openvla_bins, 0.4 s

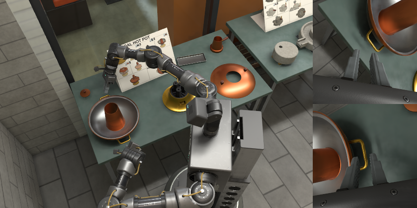R -320 -85 1900, -28 86 43, -39 -51 77, 20. L -162 243 1618, -33 -6 94, 44 -89 9, 20. Base. Camera 1623, -4 -55 -83

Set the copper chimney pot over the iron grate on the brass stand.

128 128 128 128 128 128 47 133 119 148 140 123 70 46 128 128 128
